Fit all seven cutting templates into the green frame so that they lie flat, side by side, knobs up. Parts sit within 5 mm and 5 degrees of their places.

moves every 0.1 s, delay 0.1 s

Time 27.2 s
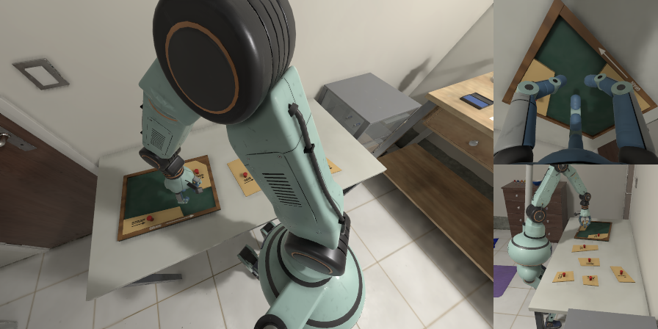C557 R451649319499600498411498455032t500476647i521512646m479512646e500519296

R549500527501505499500
R549500527501505499500
R550500528501505499500
R550501528501504499500
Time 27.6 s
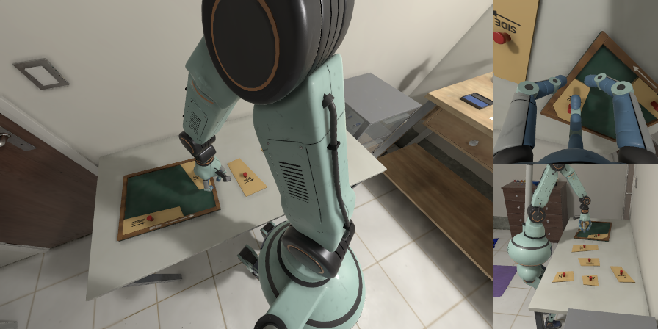C557 R472649331499600499408498462032t500476647i521512646m479512646e510515298

R550503528501504498500
R546506525501504499500
R542508523501504499500
R534511519501504499500
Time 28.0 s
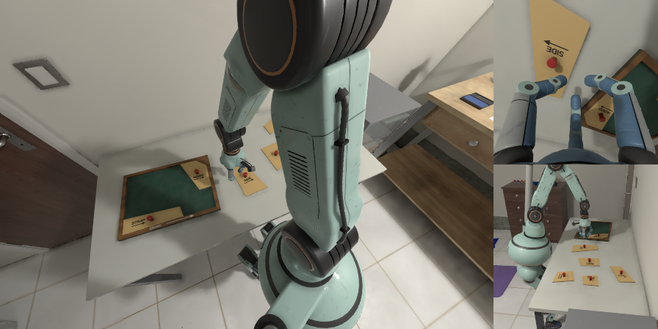C557 R493651342499600500406499467032t500476647i521512646m479512646e516515302

R524513515
R514511509500501499500
R506507504
R502504501
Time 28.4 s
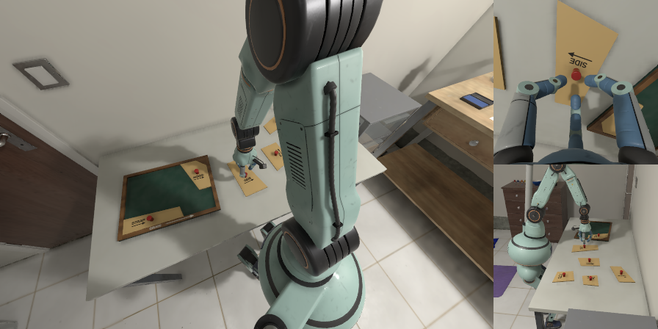C557 R500656346500600500405499470032t500476647i521512646m479512646e516517307

R500502500
hold
hold
R500503499
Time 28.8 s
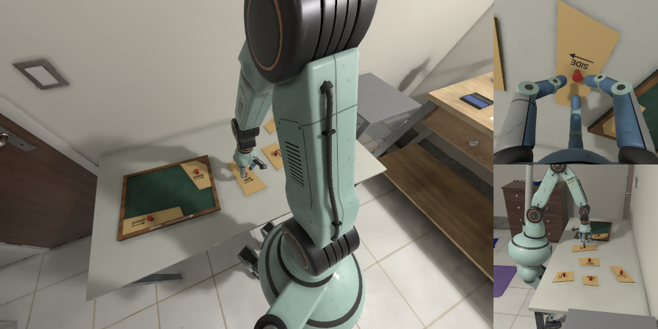C557 R500656346500600500405500470032t500476647i521512646m479512646e516517307

R500507498
R500512498
R499516498
R499517499
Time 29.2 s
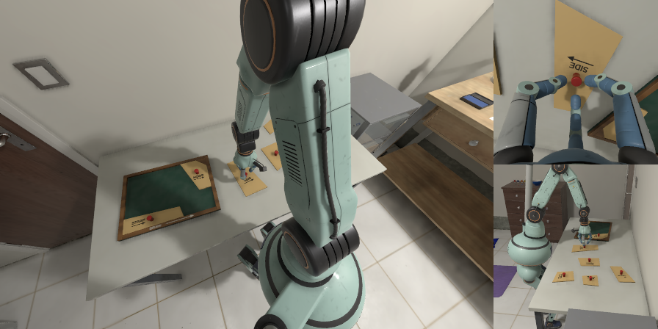C557 R500661345500600500405500470032t500476647i521512646m479512646e514520311

R500514500
R500509500
R500506500
hold
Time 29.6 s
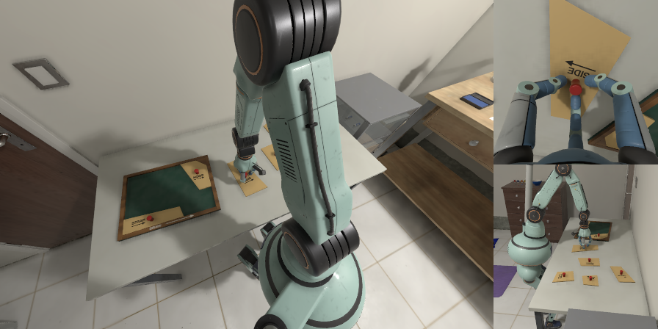C557 R500666345500600500405500470032t500476647i521512646m479512646e512522314

hold
hold
Rt500506500i496498501m503498501
hold
Rt500506500i496498500m504498500
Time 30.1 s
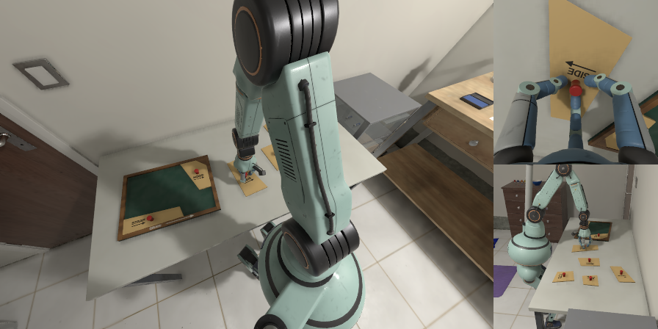C557 R500666345500600500405500470026t500480647i519511647m481511647e512522315

Rt500506500i495497500m505497500
Rt500506500i495497500m505497500
Rt500506500i495497500m505497500
Rt500506500i494497500m505497500
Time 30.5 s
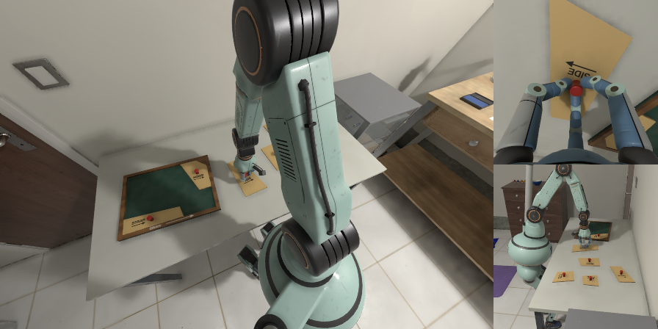C557 R500666345500600500405500470013t500487647i514508647m486508647e512522315

Rt500501499i499499499m505497499
Rt500506497i492495496m508496496
Rt500516490i479488485m520489486
Rt500524485i470483477m528484478
